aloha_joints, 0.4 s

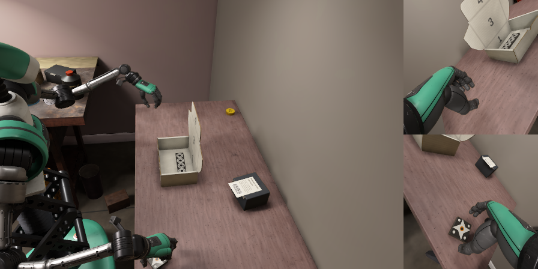R joints -26 41 45 109 68 -72 -27, 348 -511 904, 1 1 -100, 99 17 1, 80, tips 15 -1 124, 24 94 125, 7 94 125, -10 40 66, -21 39 59. L joints 44 34 -18 84 67 -71 -32, 607 213 991, 15 -16 -98, -68 70 -22, 29, tips 15 -24 124, 21 -69 126, 4 -69 125, -12 -70 122, -27 -72 109. Torso joints 299. Base. Camera 202 -972 1805, 40 67 -63, 88 -48 6
[0.762, 0.585, -0.315, 1.464, 1.177, -1.242, -0.556, 0.31, 0.015, -0.024, 0.124, 0.021, -0.069, 0.126, 0.004, -0.069, 0.125, -0.012, -0.070, 0.122, -0.027, -0.072, 0.109, -0.449, 0.715, 0.782, 1.909, 1.194, -1.252, -0.474, 0.83, 0.015, -0.001, 0.124, 0.024, 0.094, 0.125, 0.007, 0.094, 0.125, -0.010, 0.040, 0.066, -0.021, 0.039, 0.059, 0.299, 0.000, 0.000, 0.000]

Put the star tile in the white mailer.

[0.762, 0.585, -0.315, 1.464, 1.177, -1.242, -0.556, 0.31, 0.015, -0.025, 0.125, 0.021, -0.068, 0.125, 0.004, -0.069, 0.125, -0.012, -0.070, 0.122, -0.028, -0.071, 0.109, -0.444, 0.687, 0.724, 1.863, 1.179, -1.192, -0.533, 0.83, 0.015, -0.001, 0.124, 0.024, 0.095, 0.125, 0.007, 0.094, 0.125, -0.010, 0.040, 0.066, -0.021, 0.039, 0.059, 0.299, 0.000, 0.000, 0.000]
